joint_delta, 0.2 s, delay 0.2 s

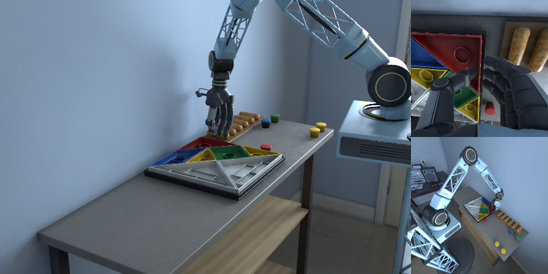R joints -9 47 -34 106 46 42 48, 687 -156 76, 2 8 -100, -18 -98 -8, 13, tips 0 -19 175, 30 17 178, 0 17 178, -30 16 178. Torso joints 596. Camera -6 1749 805, 34 -87 -35, -93 -36 0

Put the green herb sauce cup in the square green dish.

R513496500502495502485508t500494500i500506500m500505500r500506500
